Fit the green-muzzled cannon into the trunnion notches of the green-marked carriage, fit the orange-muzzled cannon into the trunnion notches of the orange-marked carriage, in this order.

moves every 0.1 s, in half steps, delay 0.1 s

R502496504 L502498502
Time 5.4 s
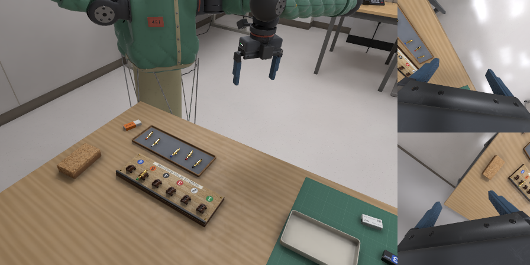C539 R378576373500600500594500534110e304512477 L544597433500600500594500534110e632557522

L496500498498502500500
L489502493498504500491
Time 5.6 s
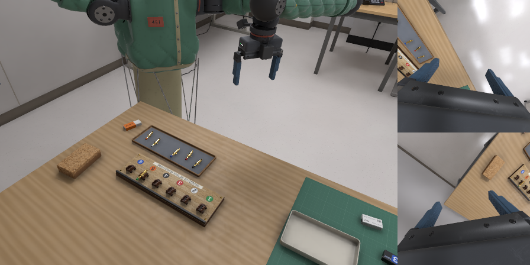C539 R378576373500600500594500534110e304512477 L544597433500600500594500534110e632557522

L472508481494508501500
R500496502 L457516467492514501489
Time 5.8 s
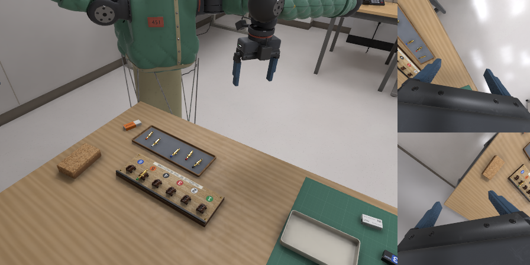C539 R378576374500600500594500534110e304512477 L542598432500600499595500532101e632558521

L439524453488520501500
L425528444484524502490e455518431
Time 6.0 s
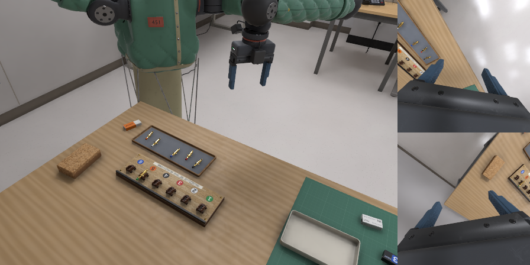C539 R378576373500600500594500534110e304512477 L537600427500600496596501527090e630559517

L418530439482526502500e453518431
L416530437482528502490e447520428
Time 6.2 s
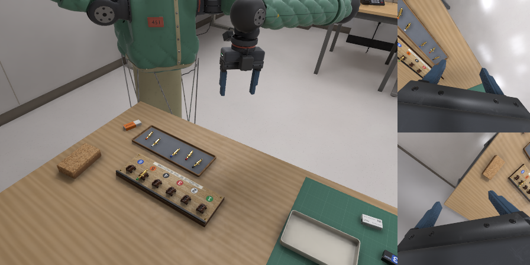C539 R378576373500600500594500534110e304512477 L529603421498600490598503518080e626560511

L414532437482528502500
R502496504 L416532437484526502490
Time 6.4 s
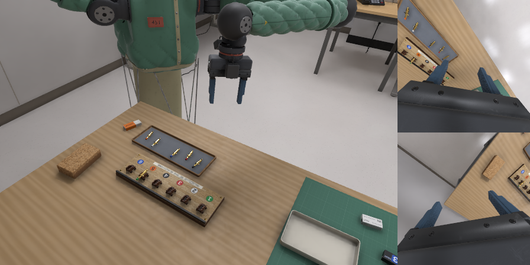C539 R378576373500600500594500534110e304512477 L520607414497599485600504508070e621562504

L414532435484526502500
L412532434482528502489e440532435
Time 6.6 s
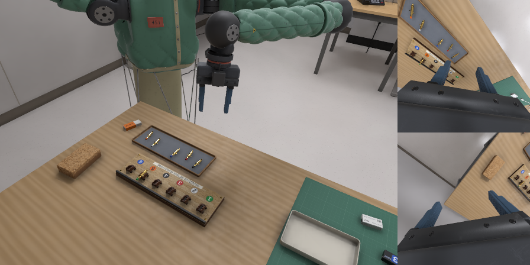C539 R378576373500600500594500534110e304512477 L514609409495598481600505501060e616564498

L412532434479528504500e436528437
L412530436481528504490e440530443
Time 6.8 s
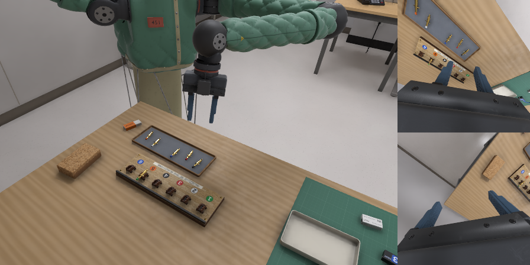C539 R378576373500600500594500534110e304512477 L502614400491596475599506488049e610567491

L414528437482528502500e437534445
Re509502487 L414530435482528502490e431536444
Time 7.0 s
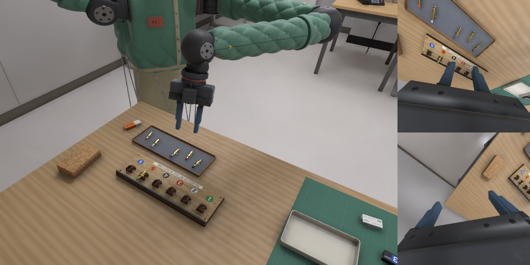C539 R378576373500600500594500534110e304511477 L493617394488595470597506478039e604569486

L414530437482526502500e431536446
L412530436482528502491e427538448
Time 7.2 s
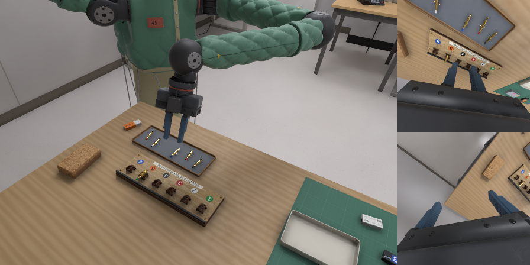C539 R378576373500600500594500534110e304512477 L484620387484593466595505469029e598572481

L416530441482526502500e430538454
L425526444484524502497e436536461
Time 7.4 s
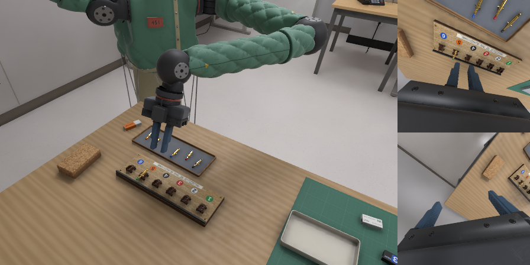C539 R378576373500600500594500534110e304512477 L475624380480591462591503459020e591575476

L438526455486520503500e441534466
L459536470490514501500e454538475
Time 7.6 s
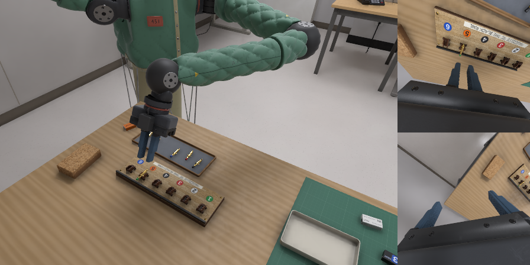C539 R378576373500600500594500534110e304511477 L469626376477589460588502453017e585577472

L478536484494508501500e473536487
L491526493
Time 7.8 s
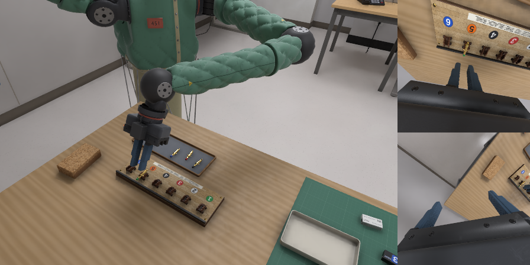C539 R378576373500600500594500534110e304512477 L464631372475587458585500448017e581581470

L500522502
L502514502
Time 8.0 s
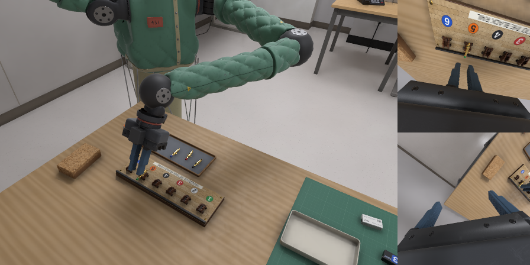C539 R378576373500600500594500534110e304512477 L463634371474587458585500447017e580583469

L500506502
L502502502
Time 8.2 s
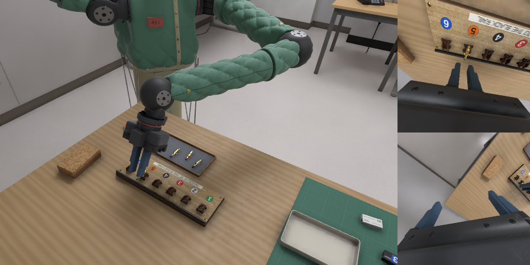C539 R378576373500600500594500534110e304512477 L463636371474587458585500447017e580584469

L502500502
L502498502
